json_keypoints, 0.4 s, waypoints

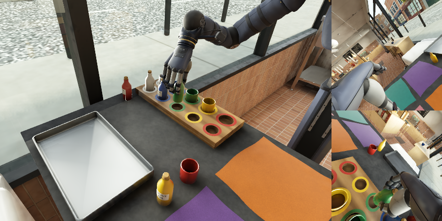R 490 -379 114, 0 0 -100, 93 36 0, 32, tips 15 24 124, 21 71 126, 4 71 125, -13 66 122, -28 68 109. L 509 190 322, 41 -9 -91, -89 19 -42, 96, tips 15 12 123, 21 -106 124, 4 -106 125, -13 -107 122, -28 -104 102. Base. Camera 948 44 479, -55 -58 -60, -75 66 4
{"right": {"points": [489.8, -379.4, 233.6, 465.7, -388.5, 113.6, 514.1, -370.1, 113.6], "thumb": [15.3, 24.3, 124.2], "index": [21.4, 70.8, 125.6], "middle": [4.0, 71.5, 125.1], "ring": [-12.6, 65.8, 121.7], "little": [-27.8, 67.7, 108.8]}, "left": {"points": [459.2, 200.9, 431.1, 457.3, 201.2, 297.8, 560.1, 178.9, 346.7], "thumb": [15.0, 12.0, 123.1], "index": [21.1, -105.7, 124.2], "middle": [4.0, -106.2, 125.3], "ring": [-12.5, -106.9, 121.5], "little": [-28.2, -104.4, 102.2]}, "base": [0.0, 0.0, 0.000]}

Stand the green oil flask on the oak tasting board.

{"right": {"points": [488.8, -380.8, 217.6, 471.1, -387.4, 97.6, 506.0, -374.2, 97.6], "thumb": [16.0, 33.6, 122.2], "index": [21.0, 65.1, 124.4], "middle": [4.1, 68.3, 124.1], "ring": [-12.6, 66.5, 121.7], "little": [-27.7, 68.2, 108.7]}, "left": {"points": [459.9, 201.3, 430.7, 457.9, 201.7, 297.4, 560.7, 179.4, 346.3]}}
